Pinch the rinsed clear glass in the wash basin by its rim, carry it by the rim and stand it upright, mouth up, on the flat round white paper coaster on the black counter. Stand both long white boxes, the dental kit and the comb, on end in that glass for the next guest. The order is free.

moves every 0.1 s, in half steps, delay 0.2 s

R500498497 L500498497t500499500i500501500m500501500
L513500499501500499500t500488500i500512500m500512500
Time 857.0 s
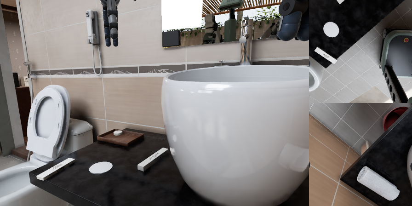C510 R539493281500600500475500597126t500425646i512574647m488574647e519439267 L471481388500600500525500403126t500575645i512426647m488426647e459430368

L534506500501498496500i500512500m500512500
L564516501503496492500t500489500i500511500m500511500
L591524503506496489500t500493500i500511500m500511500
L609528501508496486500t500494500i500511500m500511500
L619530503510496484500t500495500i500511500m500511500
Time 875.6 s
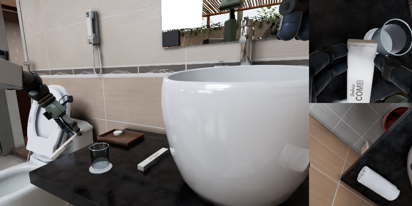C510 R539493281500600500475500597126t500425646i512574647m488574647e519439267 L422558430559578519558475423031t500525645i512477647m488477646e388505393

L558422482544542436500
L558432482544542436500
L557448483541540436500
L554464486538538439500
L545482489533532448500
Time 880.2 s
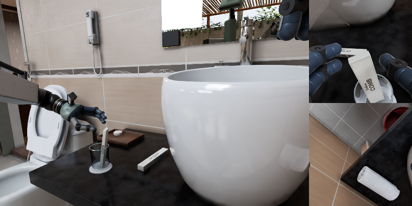C510 R539493281500600500475500597126t500425646i512574647m488574647e519439267 L446550422586547478460535415048t500533645i512468647m488468647e397512411

L583506473552554538500
L588524475549556535500
L586538479548558534500
L582550483547560533500
L575556490548562531500
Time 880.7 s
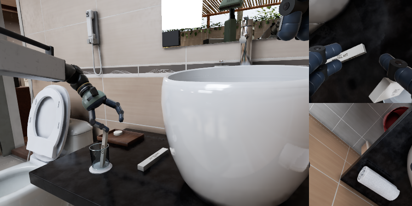C510 R539493281500600500475500597126t500425646i512574647m488574647e519439267 L463552417557578474421544458048t500533645i512468647m488468647e427500408

L569560499548562528500
L562562506548562528500
L555562510548564528500
L548562514548562528500
L540568517545560525500
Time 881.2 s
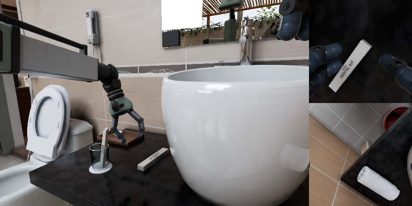C510 R539493281500600500475500597126t500425646i512574647m488574647e519439267 L478566417527596487405528515048t500533645i512468647m488468647e455504401

L531572517542552523500
L520570511530538516500
L510562504518522510500
L503540500
hold
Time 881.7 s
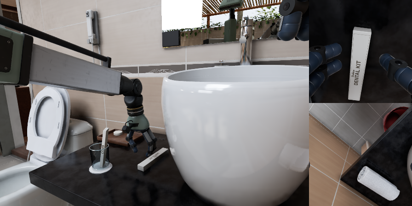C510 R539493281500600500475500597126t500425646i512574647m488574647e519439267 L485582421509599509417502556048t500533645i512468647m488468647e468516394

hold
hold
L500512497t500496500i500504500m500504500
L500528497i500503499m500503499
L500536497500498500500i500503500m500504500
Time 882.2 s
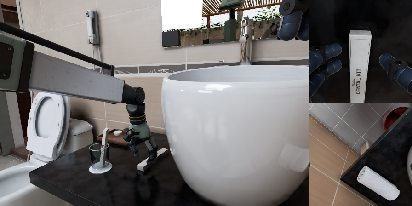C510 R539493281500600500475500597126t500425646i512574647m488574647e519439267 L486586421508599511418500557046t500532645i512469647m488469647e469519393

L500532497t500497500i500503500m500503500
L500520497t500499500i500499500m500499500
Li500501500m500501500
Lt500501500m500500501
Lm500501500
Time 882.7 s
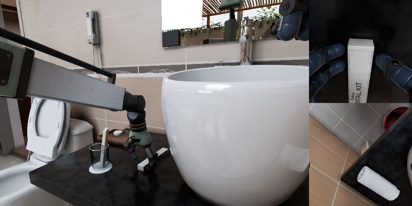C510 R539493281500600500475500597126t500425646i512574647m488574647e519439267 L486593420508599511418500557040t500528645i512472646m488472647e469524393

hold
Lt500495500i500505500m500506499
Lm500505500
Lt500495500i500505500m500505500
Lt500495500i500505500m500505500
Lt500495500i500505500m500505500
Lt500500499i500505500m500501500
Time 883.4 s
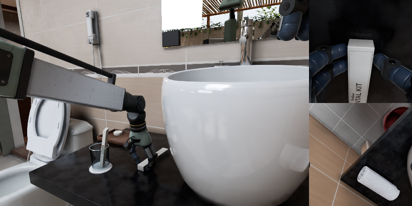C510 R539493281500600500475500597126t500425646i512574647m488574647e519439267 L486593420508599511418500557030t500524645i512477646m488477647e469524393

Lt500497499i500502499m500502499
Lt500493497i500504498m500504498
L499494499t500490497i500505498m500506498
L501478499
L501458499
